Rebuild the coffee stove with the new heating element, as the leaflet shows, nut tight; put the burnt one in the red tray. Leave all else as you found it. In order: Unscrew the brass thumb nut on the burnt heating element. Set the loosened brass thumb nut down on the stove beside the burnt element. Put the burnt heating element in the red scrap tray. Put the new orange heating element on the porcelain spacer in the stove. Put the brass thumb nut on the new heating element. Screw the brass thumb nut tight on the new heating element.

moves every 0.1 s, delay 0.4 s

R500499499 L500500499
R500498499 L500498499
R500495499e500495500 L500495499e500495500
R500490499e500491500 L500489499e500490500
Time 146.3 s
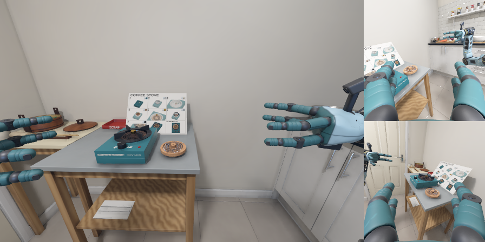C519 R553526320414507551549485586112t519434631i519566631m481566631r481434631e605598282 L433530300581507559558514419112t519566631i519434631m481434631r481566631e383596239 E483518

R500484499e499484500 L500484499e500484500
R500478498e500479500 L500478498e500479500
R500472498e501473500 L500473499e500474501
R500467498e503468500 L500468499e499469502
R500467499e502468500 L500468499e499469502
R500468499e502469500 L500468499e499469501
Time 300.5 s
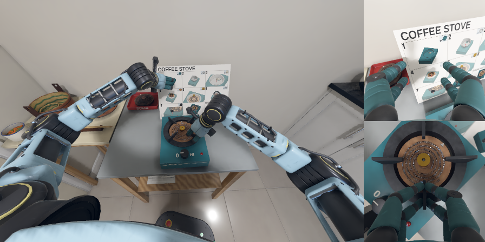C548 R513618330475595521567501574000t519493631i519508630m481508630r481493630e585585273 L475585387519558579597500476069t518543631i519457631m481457631r481543631e404575301 E514548

R500468503502500502500t500476500i500525500m500524500r500477500
R500462510507500507500t500470500i500531500m500531500r500469500
R500467517511500512500i500524500m500523500e510495497
R501476523515500516500i500513500r500485500e514502491
R501482526516500518500
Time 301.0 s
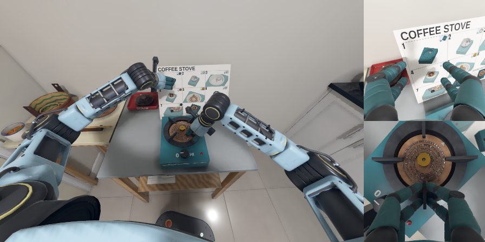C548 R513615330477595519567501574015t519484631i519515631m481516631r481486631e584583275 L475585387519558579597500476069t518543631i519457631m481457631r481543631e404575301 E514548

R501486526517500518500
R500486527517500518500
R500487526517500518500
R500487526517500518500
R501489523515500516500
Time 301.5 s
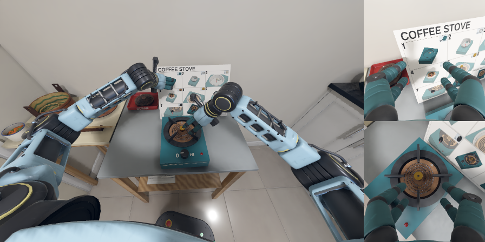C548 R512604339460585534567501575069t519457631i519542631m481542631r481458631e588584272 L475585387519558579597500476069t518543631i519457631m481457631r481543631e404575301 E514548

R501491519513500514500
R501494512509500509500
hold
hold
hold
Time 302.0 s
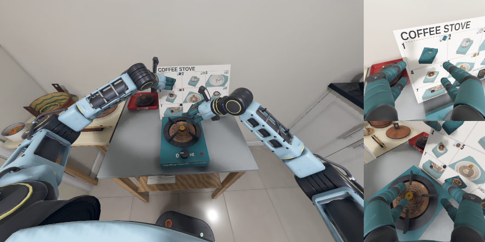C548 R511598350442564551566500575069t519457631i519543631m481542631r481457631e590590267 L475585387519558579597500476069t518543631i519457631m481457631r481543631e404575301 E514548

hold
hold
hold
hold
hold
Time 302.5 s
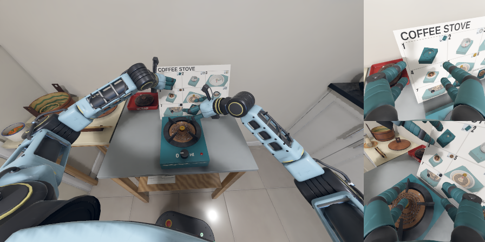C548 R511597353439557554566500575069t519457631i519543631m481542631r481457631e590591266 L475585387519558579597500476069t518543631i519457631m481457631r481543631e404575301 E514548

hold
hold
hold
hold
hold
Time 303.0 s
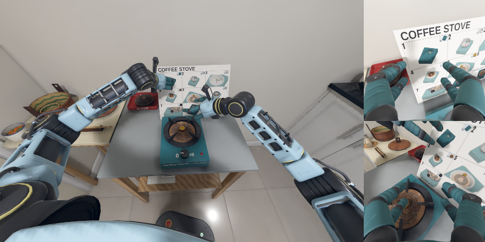C548 R511597353439557554566500575069t519457631i519543631m481542631r481457631e590591266 L475585387519558579597500476069t518543631i519457631m481457631r481543631e404575301 E514548

hold
hold
hold
hold
hold
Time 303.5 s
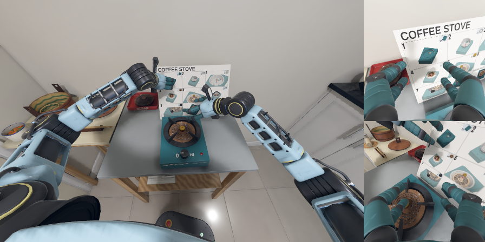C548 R511597353439557554566500575069t519457631i519543631m481542631r481457631e590591266 L475585387519558579597500476069t518543631i519457631m481457631r481543631e404575301 E514548

done
